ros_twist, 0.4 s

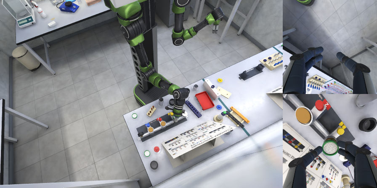R 566 -296 128, -1 1 -100, -59 81 1, 37, tips 0 -27 145, 12 27 146, -12 27 146. L 252 552 207, 9 18 -98, -51 86 11, 34, tips 0 26 145, 12 -25 146, -12 -25 146. Base. Camera 771 -664 1218, -42 25 -87, 66 75 -10

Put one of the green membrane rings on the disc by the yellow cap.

right_twist: {linear: {x: -0.002, y: 0.002, z: -0.005}, angular: {x: 0.00, y: 0.00, z: 0.00}}
right_gripper: {position: 0.023}
right_thumb: {thumb_x: 0.000, thumb_y: 0.000, thumb_z: 0.000}
right_index: {index_x: 0.000, index_y: 0.000, index_z: 0.000}
right_middle: {middle_x: 0.000, middle_y: 0.000, middle_z: 0.000}
left_twist: {linear: {x: 0.000, y: 0.000, z: 0.000}, angular: {x: 0.00, y: 0.00, z: 0.00}}
left_gripper: {position: 0.034}
left_thumb: {thumb_x: 0.000, thumb_y: 0.000, thumb_z: 0.000}
left_index: {index_x: 0.000, index_y: 0.000, index_z: 0.000}
left_middle: {middle_x: 0.000, middle_y: 0.000, middle_z: 0.000}
cmd_vel: {linear: {x: 0.000, y: 0.000}, angular: {z: 0.000}}
